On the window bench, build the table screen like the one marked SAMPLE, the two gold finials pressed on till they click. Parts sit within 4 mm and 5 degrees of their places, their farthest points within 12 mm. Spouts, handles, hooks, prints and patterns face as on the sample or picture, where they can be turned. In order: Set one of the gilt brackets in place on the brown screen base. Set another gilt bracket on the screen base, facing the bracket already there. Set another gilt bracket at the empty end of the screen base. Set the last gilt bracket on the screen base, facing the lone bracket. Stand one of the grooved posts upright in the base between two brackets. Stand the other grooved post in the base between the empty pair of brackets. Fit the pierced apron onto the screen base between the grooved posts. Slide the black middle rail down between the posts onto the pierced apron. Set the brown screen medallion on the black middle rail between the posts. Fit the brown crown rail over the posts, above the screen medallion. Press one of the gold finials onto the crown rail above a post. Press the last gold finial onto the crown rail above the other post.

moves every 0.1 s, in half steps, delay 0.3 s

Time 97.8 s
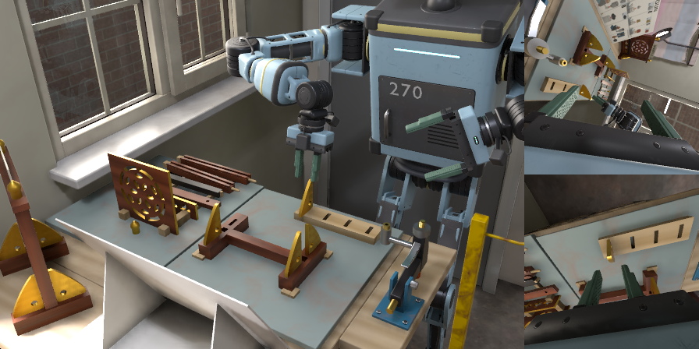C529 R524676552489598483583500444035e484613623 L575630499410540517461408508110e699629497

hold
hold
hold
R498500499
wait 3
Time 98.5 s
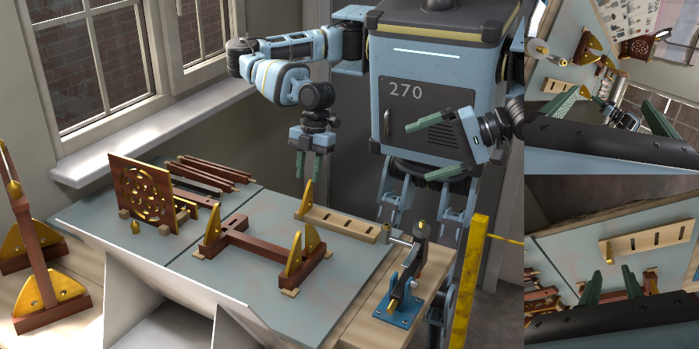C529 R524676553488598483583500444035e484613623 L575630499410540517461408508110e699629497

R500512500
R501526498
R501540498e502512494
R500546500
R500548500
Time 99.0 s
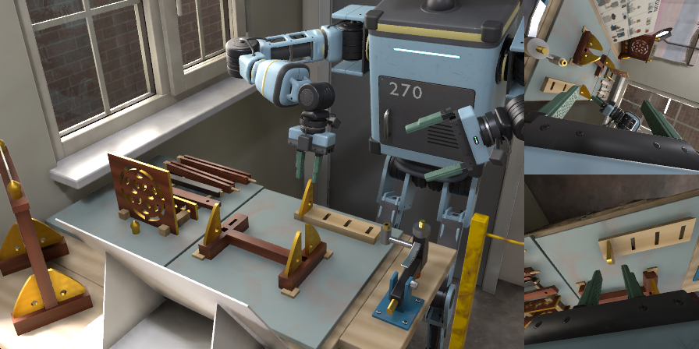C529 R524677553488598483583500444035e484615622 L575630499410540517461408508110e699629497

R500544500
R500532500
R500520500
hold
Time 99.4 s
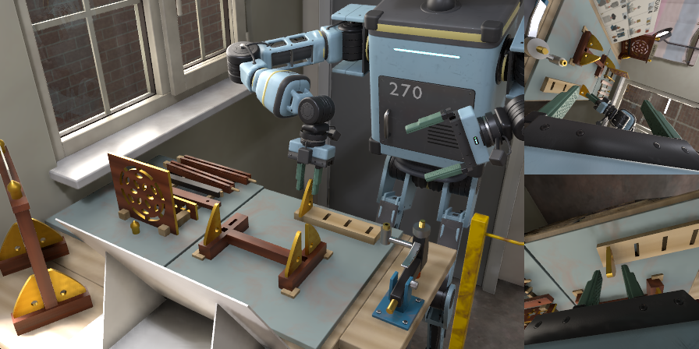C529 R524687552488598483583500444035e484619622 L575630499410540517461408508110e699629497

hold
R500500500
hold
R500500500500500500465
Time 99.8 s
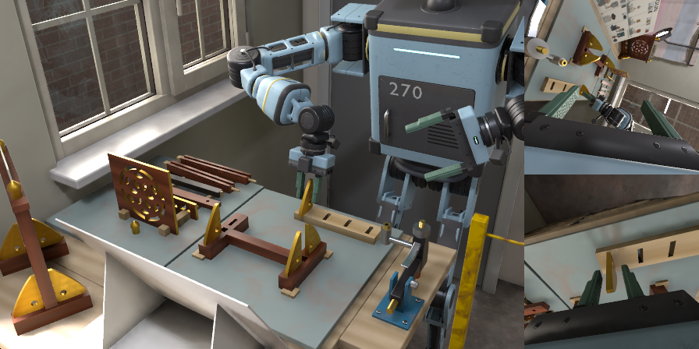C529 R524691552488598483583500444035e485620621 L575630499410540517461408508110e699629497

hold
R500500500
hold
hold
hold
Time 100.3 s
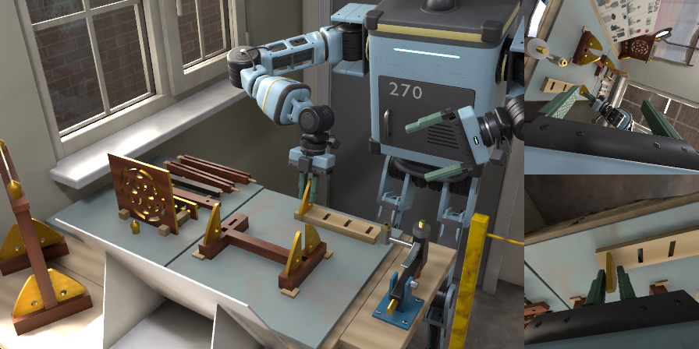C529 R524691552488598483583500444007e485620621 L575630499410540517461408508110e699629497

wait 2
R500490500
R500476500
R496456499500506500500
R492440498501516498500
R478426491499538496500
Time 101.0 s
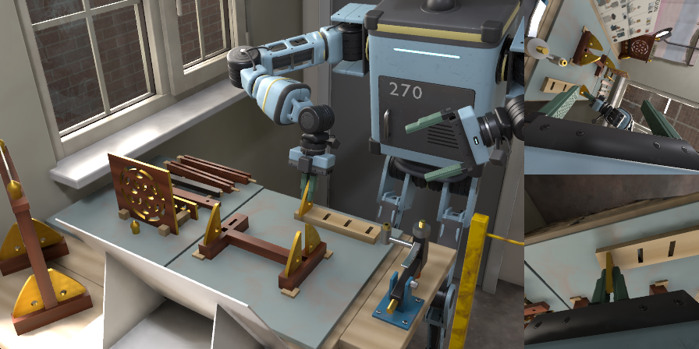C529 R524689552488598483583500444007e484619622 L575630499410540517461408508110e699629497

R463418484500562494500
R453416482498580493500
R451424481498588493500e503462490
R449444482500590492500
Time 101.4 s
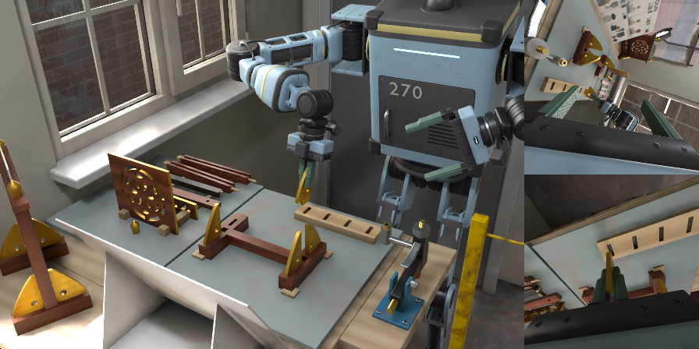C529 R520676551487598485569498428007e484613622 L575630499410540517461408508110e699629497

R449466482500592492500
R448498484500592494500
R448518484500592494500
R450530487502590494500
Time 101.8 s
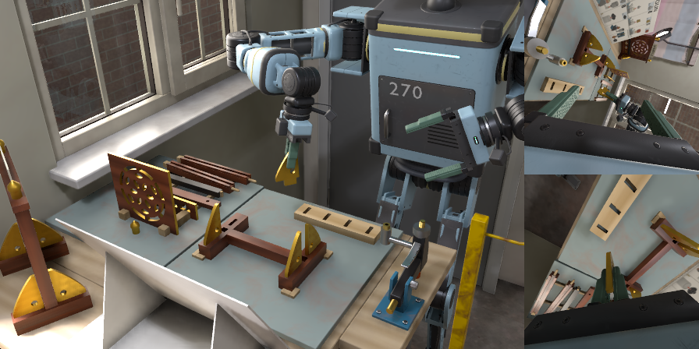C529 R510661547486599495510496401007e485607619 L575630499410540517461408508110e699629497

R450532487501590496500
R452534485501592496500e506512479
R453530483503592497500
R451524483505592497500
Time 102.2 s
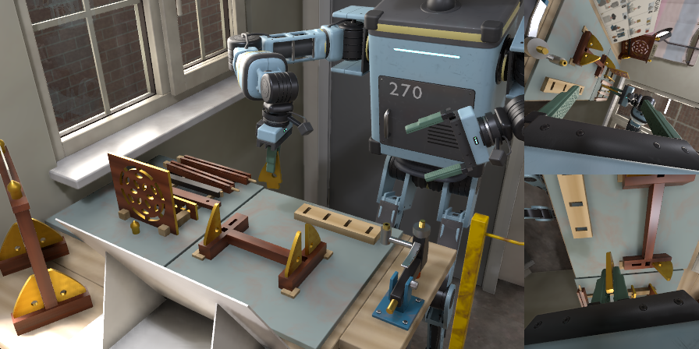C529 R498665544490599505444498417007e486611616 L575630499410540517461408508110e699629497

R453522483506590500500
R451518483508590500500
R451514483508590500500
R453512483508590502500
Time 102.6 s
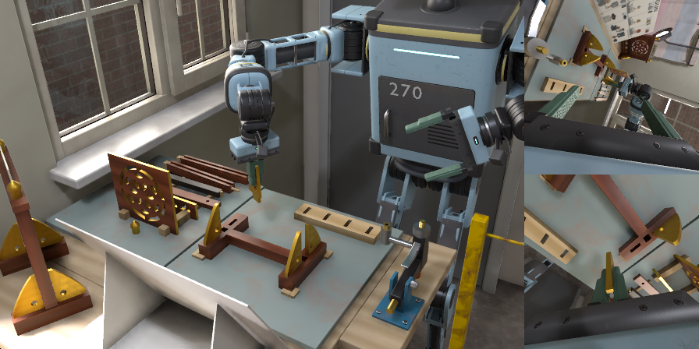C529 R488671540499599512404502473007e488613609 L575630499410540517461408508110e699629497

R457516485510582503500
R472524489506554502500
R487532494502524501500
R494524498500508500500
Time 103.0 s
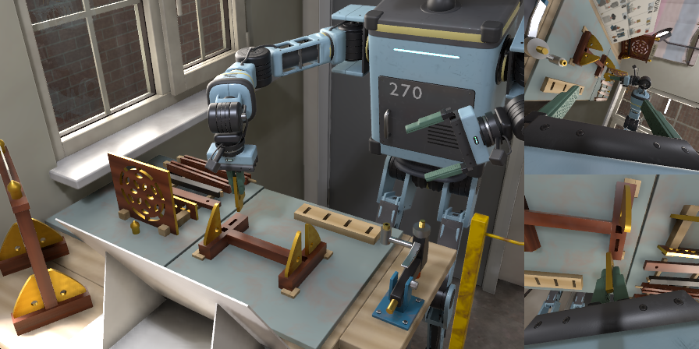C529 R477675536508598517408501539007e494616600 L575630499410540517461408508110e699629497

hold
hold
hold
R500508500
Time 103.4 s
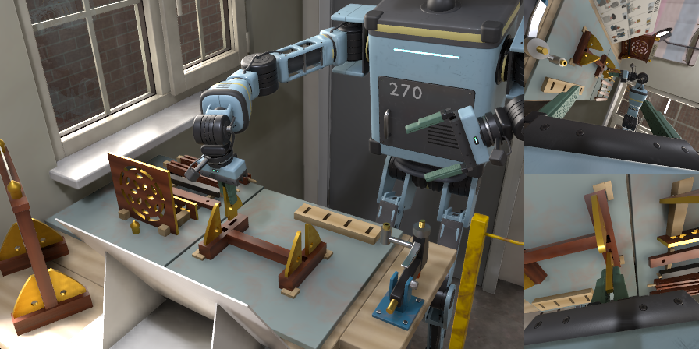C529 R474680535511598517417500556007e495618597 L575630499410540517461408508110e699629497

R500518500
R500524500
R502526501
R502524501
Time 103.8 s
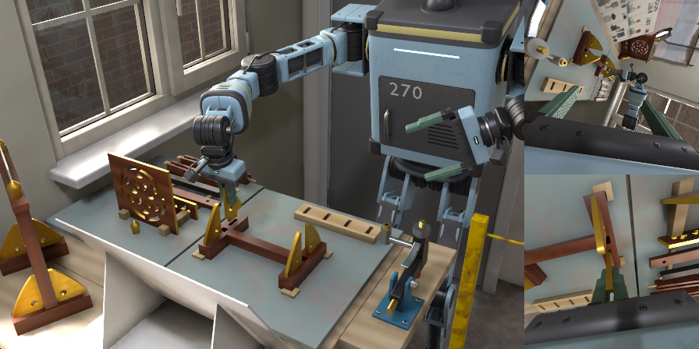C529 R475681535511598517417500556007e496619597 L575630499410540517461408508110e699629497

R500524500
R500522500
R500518500
R500514500500500500500
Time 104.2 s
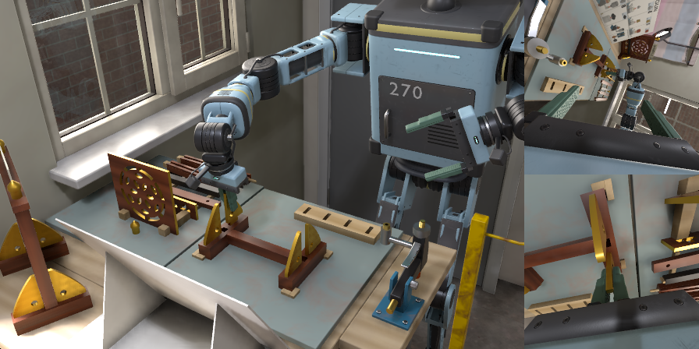C529 R475685535511598517417500556007e496621597 L575630499410540517461408508110e699629497

hold
hold
hold
R500512500
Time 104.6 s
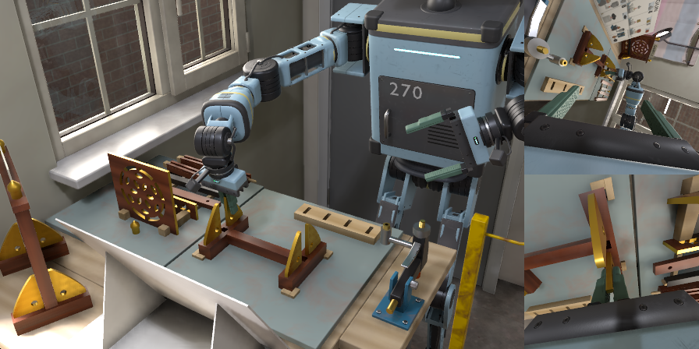C529 R475687535511598517417499556007e497622596 L575630499410540517461408508110e699629497

R500516500
R499518502499500502500
R501522502
R501522502498500501500
hold
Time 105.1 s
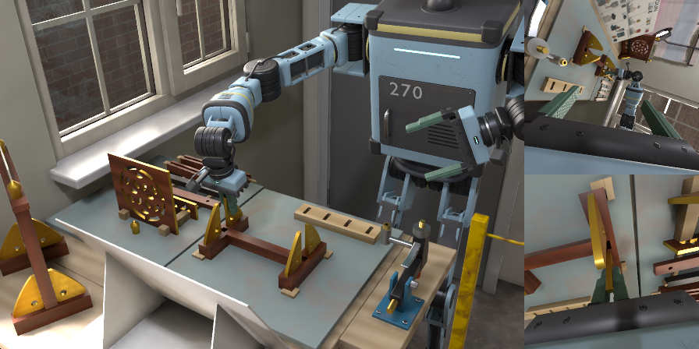C529 R475687535511598517417499556007e497622596 L575630499410540517461408508110e699629497

R500516500
R500512500
R500506500500500500500
R500502500
hold
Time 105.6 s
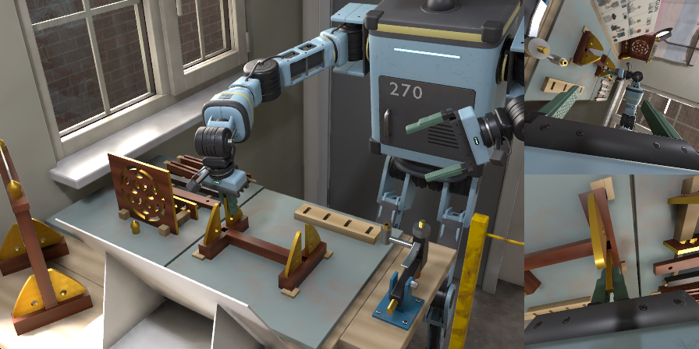C529 R475687535511598517417499556007e497622596 L575631499410540517461408507110e699629497

hold
hold
R500500500
R500500500500500500528
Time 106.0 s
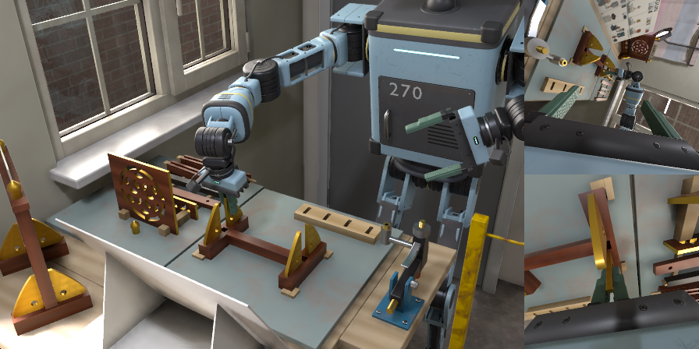C529 R475687535511598518417499556007e497622596 L575630499410540517461408508110e699629497

hold
hold
hold
hold
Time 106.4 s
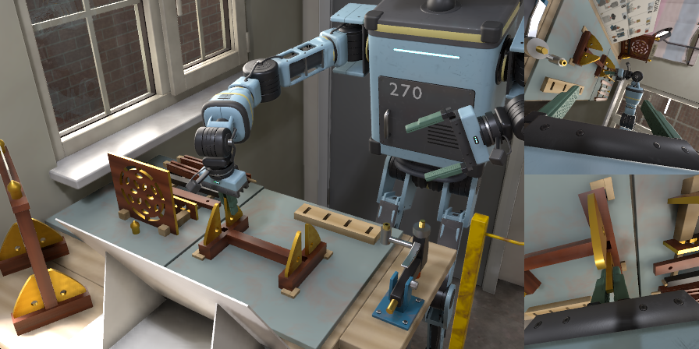C529 R475687535511598518417499556022e497622596 L575630499410540517461408508110e699629497

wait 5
R501502502
hold
hold
R500502500
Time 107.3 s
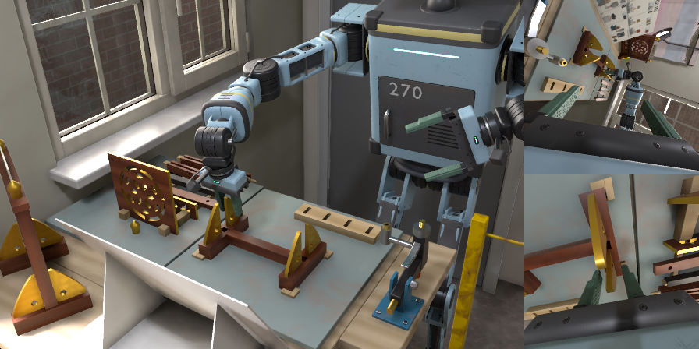C529 R475687535511598518417499556035e496622597 L575630499410540517461408508110e699629497

hold
R500500500
R500488500
R500474500
R501454504500496500500
R503440511500490500500
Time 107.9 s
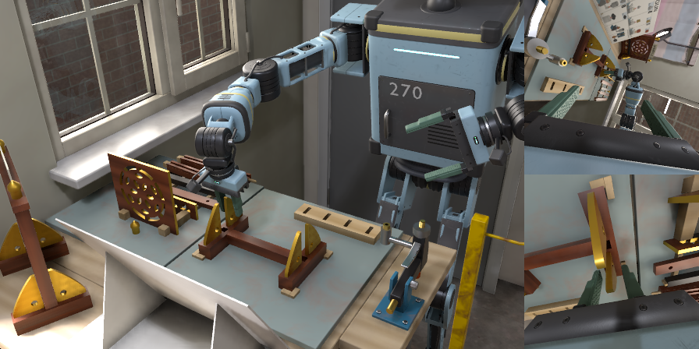C529 R475687535511598518417499556035e496621597 L575630499410540517461408508110e699629497

R508442536499470496500
R513458567498448493500
R514474592499428491500
R510484605500418492500
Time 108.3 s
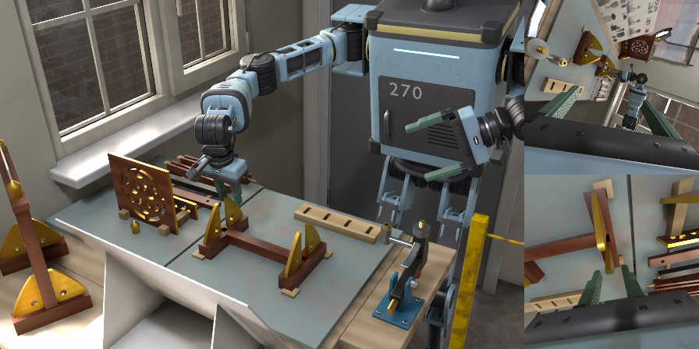C529 R475676537510598518413499550035e492616602 L575630499410540517461408508110e699629497

R498496610505424497500e469486601
R481506609509436505500
R460514605510450514500
R446522603513460519500
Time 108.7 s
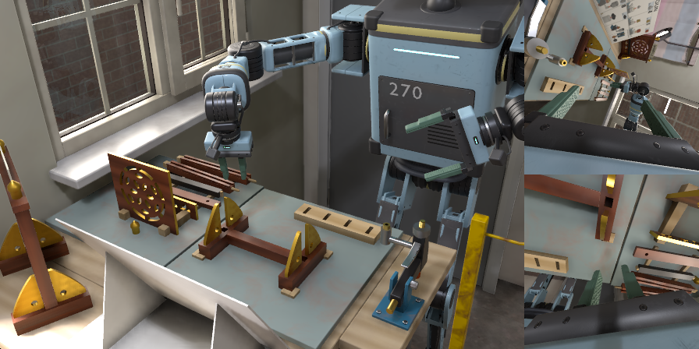C529 R478671557504598521400504499035e483613625 L575630499410540517461408508110e699629497

R446530603514462521500
R451536600517460520500
R459544598520456517500
R466550596524452511500
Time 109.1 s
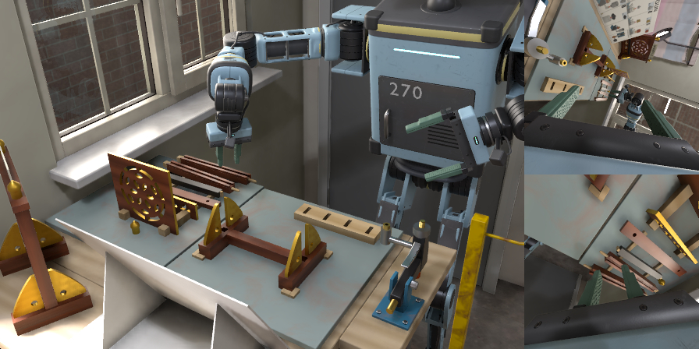C529 R468674580484595528407496463035e481613644 L575630499410540517461408508110e699629497

R474552590523450507500
R480548580521454506500
R486536560517466505500
R491522535510480503500
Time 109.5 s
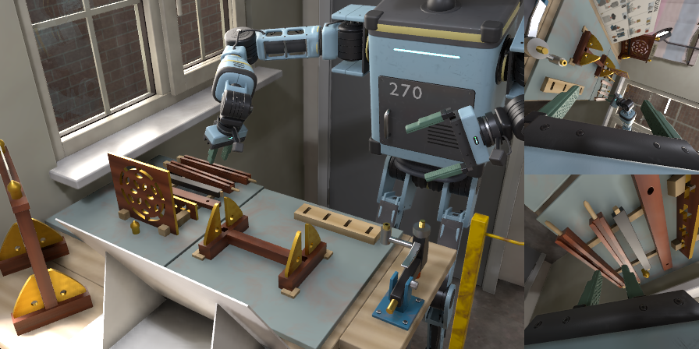C529 R460684601464588532426494433035e483615660 L575630499410540517461408508110e699629497

R497510516504490501500
hold
hold
hold
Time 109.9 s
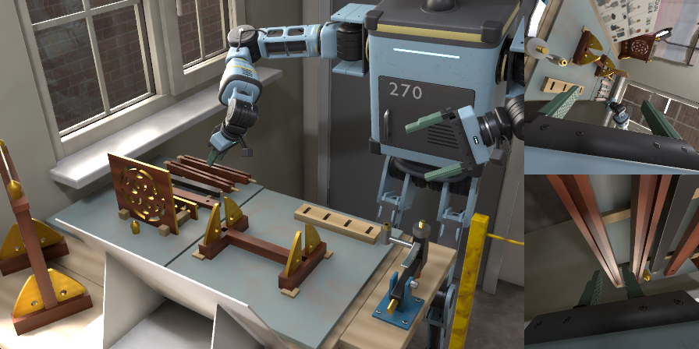C529 R458691613454583531444500417035e484616667 L575630499410540517461408508110e699629497

hold
hold
R498498499
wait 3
R500514500
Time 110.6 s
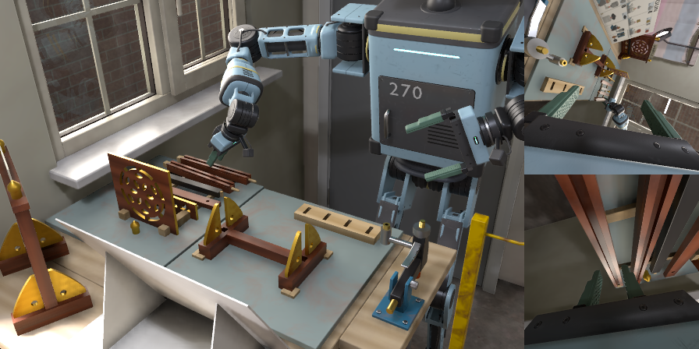C529 R457691613454583531444500417035e484616667 L575630499410540517461408508110e699629497

R500528500
R500538500
R501540498
R500532500
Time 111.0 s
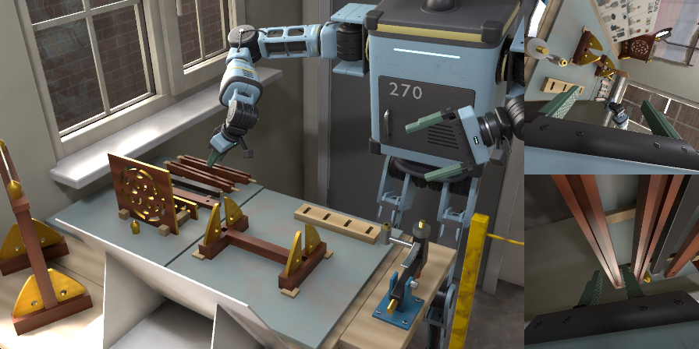C529 R457694613454583531444500417035e484617666 L575630499410540517461408508110e699629497

R502522501
Re498496493
hold
hold
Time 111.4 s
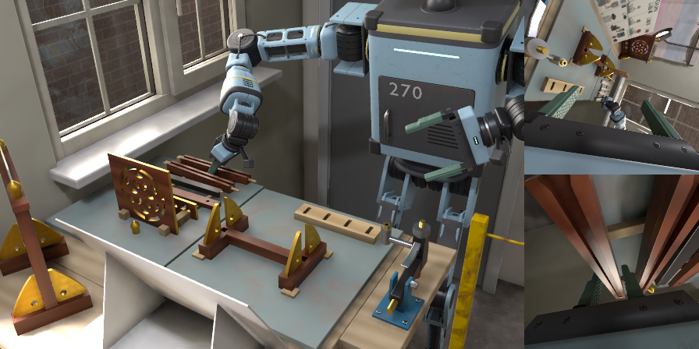C529 R457701613454583531444500417035e484619664 L575630499410540517461408508110e699629497

R500500500
R500500500500500500465
hold
hold
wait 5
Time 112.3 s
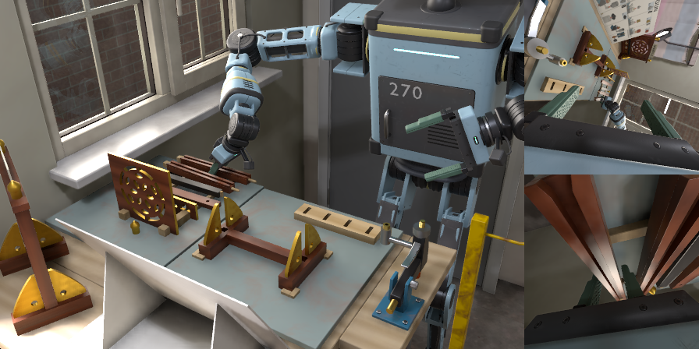C529 R458701613454583531444500417035e484618663 L575630499410540517461408508110e699629497

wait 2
R498492499
R498482499
R500464500
R503448497501500498500
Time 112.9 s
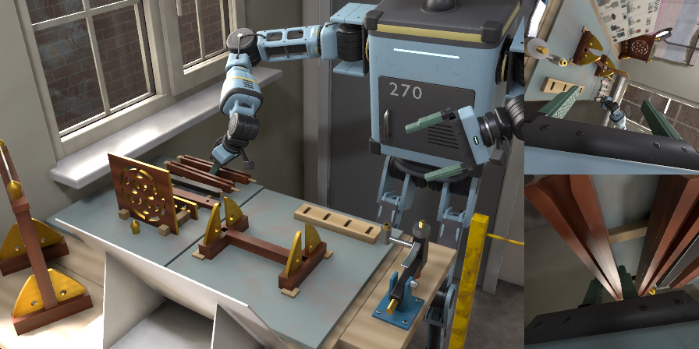C529 R458701613454583531444500417026e484618664 L575630499410540517461408508110e699629497

R512442483498500493500
R520440462493502488500
R531444440487500481500
R540446422482500476500
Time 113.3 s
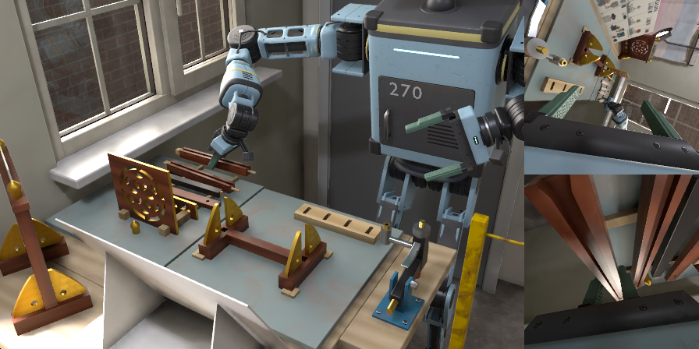C529 R458691611456584530444500417026e484616666 L575630499410540517461408508110e699629497

R547446414482500471500
R548446410482500471500
R549446408480500471500e492480451
R549448408480500471500e494480452
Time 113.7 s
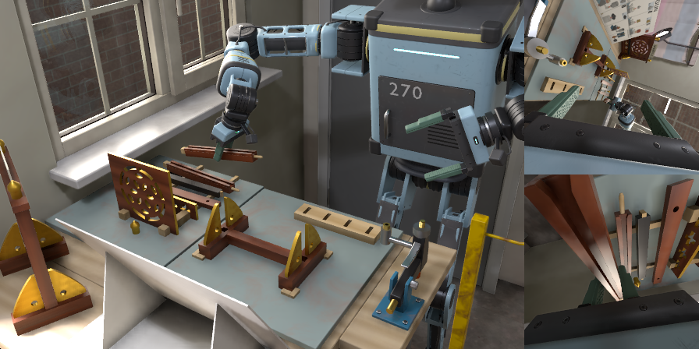C529 R467678596471594520444501417026e483613660 L575630499410540517461408508110e699629497

R548446410480500471500e496484453
R549446408480500471500e497486447
R547448408481500473500
R548446406481500473500
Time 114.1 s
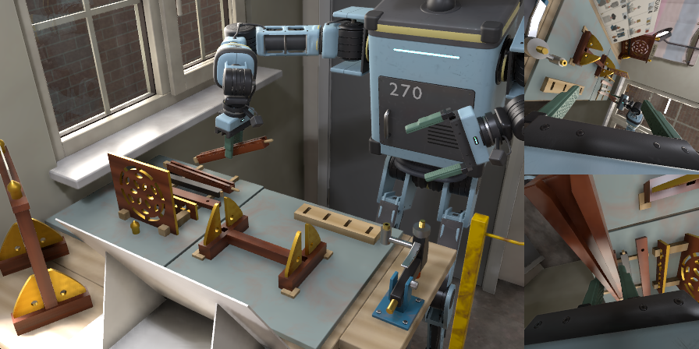C529 R477667576493600506444501417026e481609650 L575630499410540517461408508110e699629497

R548446406480500471500
R548446406480500471500
R548450406479500473500
R550452404479500473500
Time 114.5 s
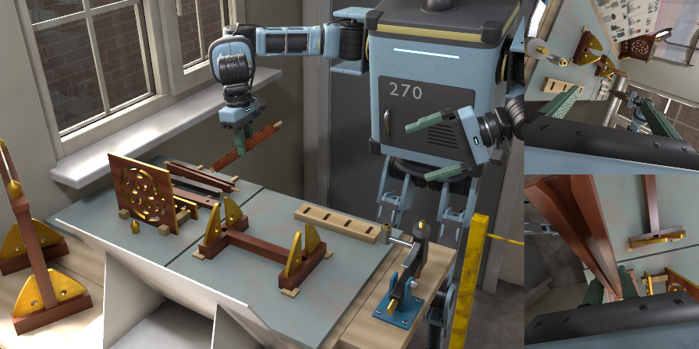C529 R488655555514599492444501417026e481607637 L575630499410540517461408508110e699629497

R550454404480500471500e513498437
R551456403480500471500e517500436
R551458403478500470500e520506435
R551460403478500470500
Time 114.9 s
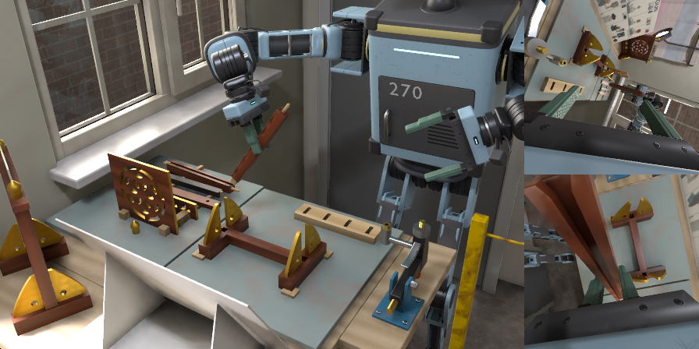C529 R499644534535591478444501417026e484607623 L575630499410540517461408508110e699629497

R551466401478500468500
R552466399478500468500
R549468400478502468500
R546474410480502471500
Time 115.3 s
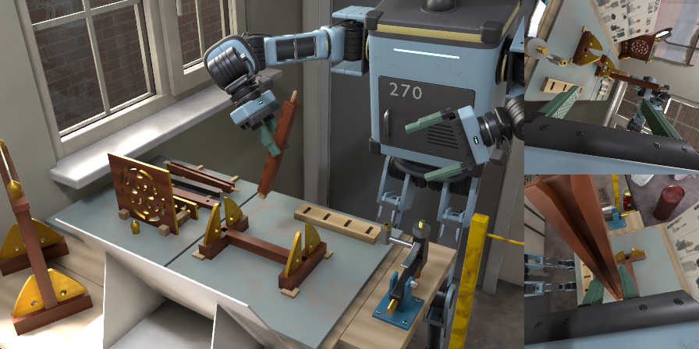C529 R510636513555576464445501417026e489609607 L575630499410540517461408508110e699629497

R531498440485502481500
R513520472
R500518494
R500506500
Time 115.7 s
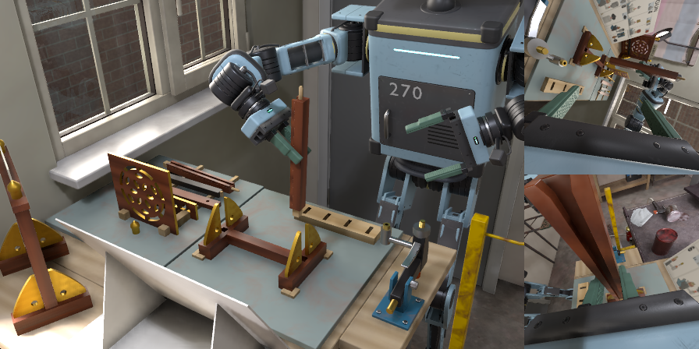C529 R520631494568557455444501417026e498613593 L575630498410540517461408508110e699629497

hold
hold
R500516500
R500534500
